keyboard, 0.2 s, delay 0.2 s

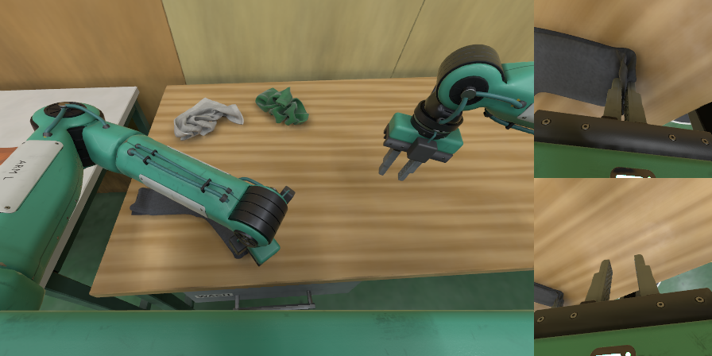R 267 385 317, -8 100 0, 95 8 -32, 30. L -42 520 211, -14 97 18, 60 22 -77, 5. Base. Head 0 52. Camera 1335, 0 79 61, 100 0 0

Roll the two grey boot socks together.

L> a1 i1 x5
